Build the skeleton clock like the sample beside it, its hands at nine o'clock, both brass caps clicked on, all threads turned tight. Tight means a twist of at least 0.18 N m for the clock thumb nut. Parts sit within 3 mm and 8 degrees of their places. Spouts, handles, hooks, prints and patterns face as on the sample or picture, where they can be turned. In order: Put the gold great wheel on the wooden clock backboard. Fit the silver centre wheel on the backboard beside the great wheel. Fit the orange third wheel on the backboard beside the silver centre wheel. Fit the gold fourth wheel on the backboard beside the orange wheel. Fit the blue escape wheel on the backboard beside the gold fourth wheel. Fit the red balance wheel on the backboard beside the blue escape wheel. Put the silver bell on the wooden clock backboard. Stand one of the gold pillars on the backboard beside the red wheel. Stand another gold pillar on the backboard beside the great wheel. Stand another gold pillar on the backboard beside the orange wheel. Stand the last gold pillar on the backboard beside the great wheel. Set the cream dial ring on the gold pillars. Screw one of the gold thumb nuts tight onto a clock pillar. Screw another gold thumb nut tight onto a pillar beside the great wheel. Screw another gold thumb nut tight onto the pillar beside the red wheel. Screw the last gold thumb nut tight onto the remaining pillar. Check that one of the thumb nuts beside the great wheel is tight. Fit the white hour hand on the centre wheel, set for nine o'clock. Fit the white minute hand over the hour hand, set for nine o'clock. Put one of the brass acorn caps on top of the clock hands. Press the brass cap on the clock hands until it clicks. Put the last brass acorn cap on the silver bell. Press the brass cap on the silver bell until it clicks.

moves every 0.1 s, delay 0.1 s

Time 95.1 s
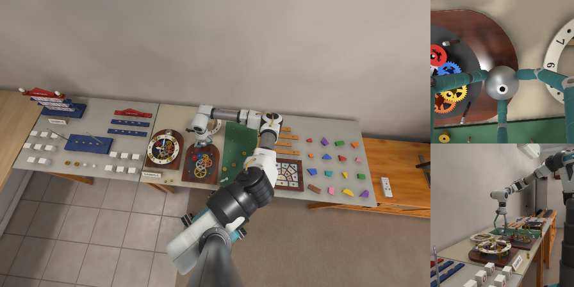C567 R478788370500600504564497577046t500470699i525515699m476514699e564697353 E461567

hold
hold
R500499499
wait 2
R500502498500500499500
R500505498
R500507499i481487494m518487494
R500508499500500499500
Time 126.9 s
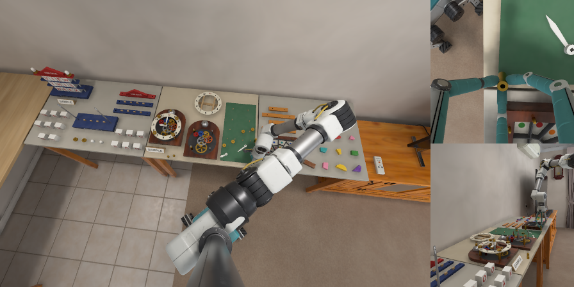C567 R559793342500600500555500583010t500489699i511506699m491505699e604644332 E461567

R458476529
R452479534
R448482537
R448485538
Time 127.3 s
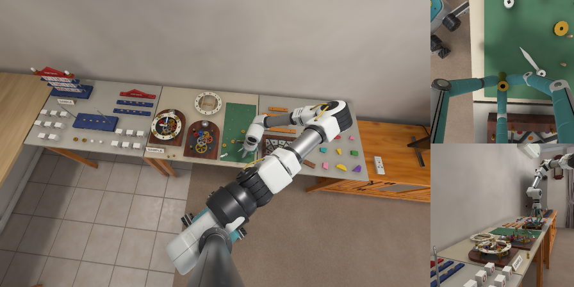C567 R544786354500600500555500583010t500489699i511506699m491505699e603650335 E461567

R447486538
R447486539
R447485538
R448485538m516494494
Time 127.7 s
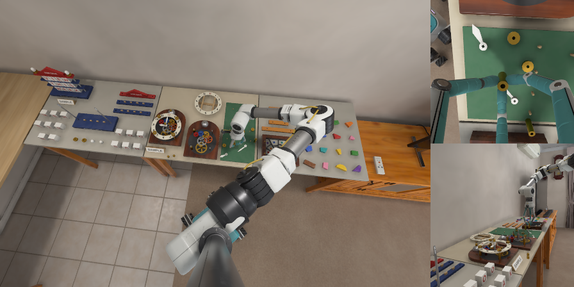C567 R527782367500600499555500583010t500489699i511506699m491505699e599661339 E461567

R448485538e469538521
R448486538
R447487538
R449490536
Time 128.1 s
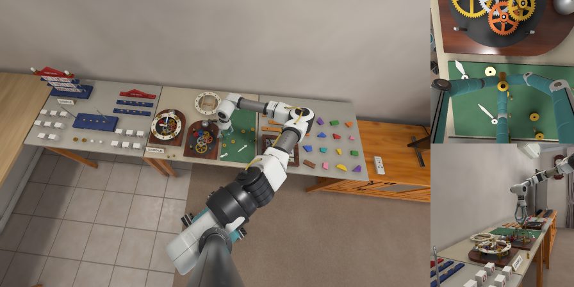C567 R506776383500600499555501583010t500489699i511506699m491506699e584679348 E461567

R458495530
R469499522
R482501513
R490501506
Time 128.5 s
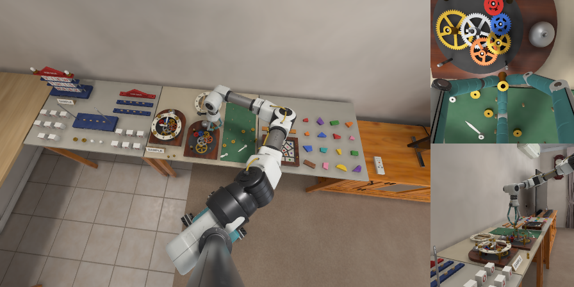C567 R494776392500600499555500583010t500489699i511506699m491506699e572687353 E461567

hold
hold
hold
hold
hold
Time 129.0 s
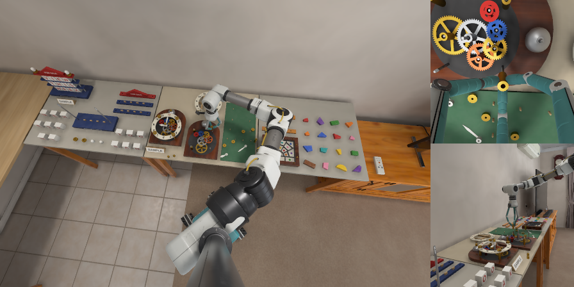C567 R493776393500600500555500583010t500489699i511506699m491506699e571687354 E461567

hold
R501498499
hold
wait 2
R500501498501500500500
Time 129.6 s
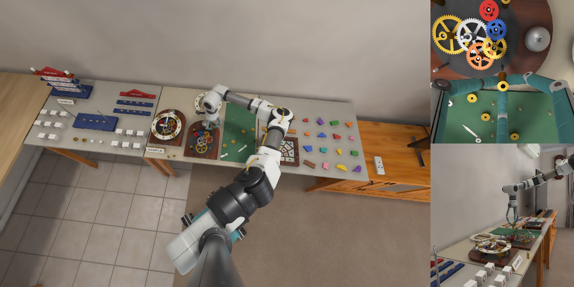C567 R493776393500600500555500583010t500489699i511506699m491506699e572687353 E461567

R500505497
R501507497502500500500
R500508497i483491493
R500508498
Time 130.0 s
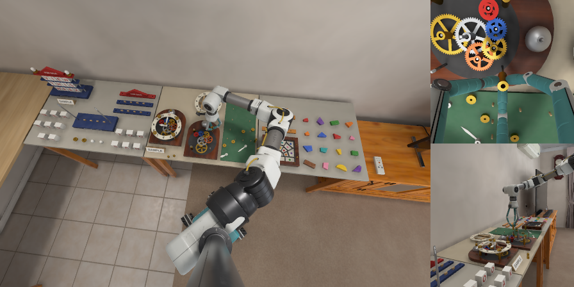C567 R493779393500600501555499583010t500489699i511506699m491506699e572688353 E461567

R499510498
R500516499
R500521499
R500525498
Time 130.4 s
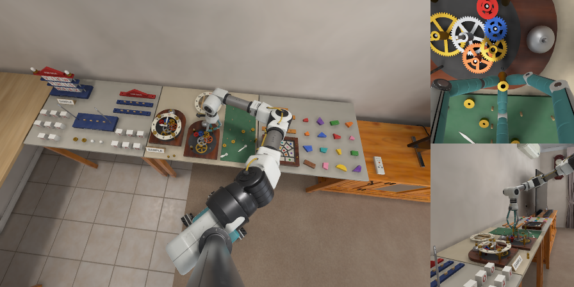C567 R493783393500600502556499583010t500489699i511507699m491506699e571689353 E461567

R500526498
R500522498
R500516499
R500509498
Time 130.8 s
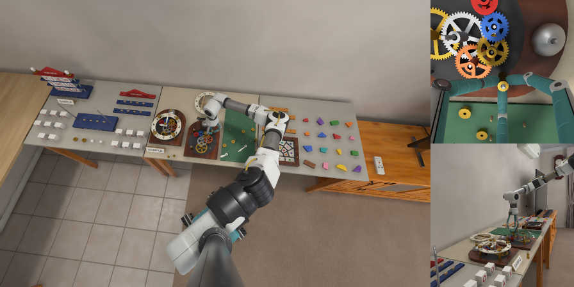C567 R493793392500600501555499583010t500489699i511507699m491506699e569694352 E461567

R500503499
hold
hold
hold
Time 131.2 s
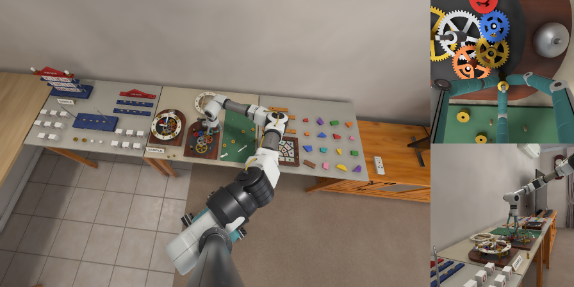C567 R493795393500600502555499583010t500489699i511507699m491506699e569694352 E461567

hold
hold
R499498499
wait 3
R500497498t501507498i487493495m512495496
R500494498t500502499i496498498m504498498
R501483498t500499500i501500500m499500500
